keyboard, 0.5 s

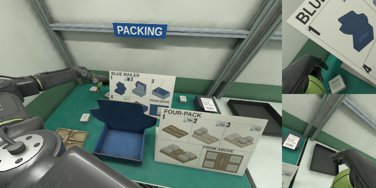R 555 240 158, 0 100 0, 45 0 89, 96, tips 15 -12 123, 21 106 124, 4 106 125, -13 107 122, -28 104 102. L -262 510 551, -1 100 -1, -60 -1 -80, 53, tips 15 0 124, 15 -94 125, 6 -44 74, -10 -40 66, -21 -39 60. Base. Camera 626, 0 71 70, 100 0 0

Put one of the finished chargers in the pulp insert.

R> s1 L> d1 f16 w14 x1
